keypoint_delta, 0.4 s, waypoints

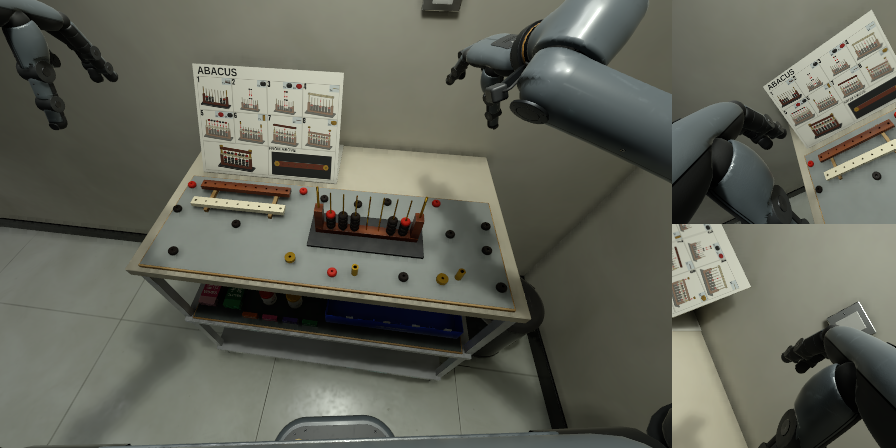R 248 278 505, 20 92 34, -39 -24 89, 96, tips 17 -13 122, 29 106 123, 6 107 125, -13 40 67. L -342 204 381, 0 100 0, 3 0 -100, 96, tips 17 13 122, 29 -106 123, 6 -107 125, -13 -40 67. Camera 634, 0 79 62, 100 0 0

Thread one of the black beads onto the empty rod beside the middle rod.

R528523503417492410491546435t500500500i500500500m500500500r500500500 L500500500t500500500r500500500
